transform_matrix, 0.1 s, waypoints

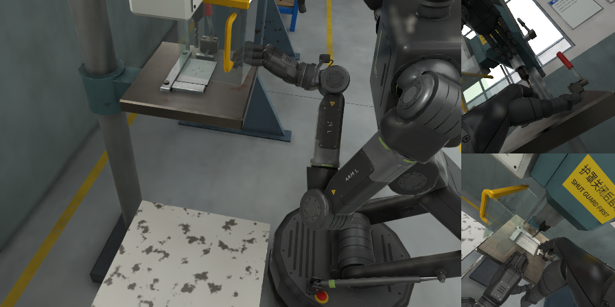R 369 -11 1120, 0 0 -100, 100 0 0, 96, tips 15 -12 123, 21 106 124, 4 106 125, -13 107 122, -28 104 102. L 424 -17 945, 82 -12 -56, -56 2 -83, 46, tips 100 -23 90, 23 -79 126, 4 -89 125, -12 -78 122, -28 -88 109. Camera 327 809 1420, 11 -72 -68, -98 -19 5
right matrix: 0.001 1.000 -0.001 0.369 1.000 -0.001 -0.001 -0.011 -0.001 -0.001 -1.000 1.120; gripper: 0.096; thumb: 0.015 -0.012 0.123; index: 0.021 0.106 0.124; middle: 0.004 0.106 0.125; ring: -0.013 0.107 0.122; little: -0.028 0.104 0.102
left matrix: -0.105 -0.561 0.821 0.424 -0.993 0.015 -0.117 -0.017 0.053 -0.827 -0.559 0.945; gripper: 0.046; thumb: 0.100 -0.023 0.090; index: 0.023 -0.079 0.126; middle: 0.004 -0.089 0.125; ring: -0.012 -0.078 0.122; little: -0.028 -0.088 0.109

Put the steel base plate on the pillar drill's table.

right matrix: 0.001 1.000 0.000 0.370 1.000 -0.001 -0.001 -0.011 -0.001 0.000 -1.000 1.120
left matrix: -0.111 -0.452 0.885 0.384 -0.993 0.012 -0.119 -0.017 0.043 -0.892 -0.451 0.954; gripper: 0.096; thumb: 0.031 0.012 0.123; index: 0.022 -0.102 0.125; middle: 0.004 -0.105 0.125; ring: -0.012 -0.102 0.122; little: -0.027 -0.101 0.104
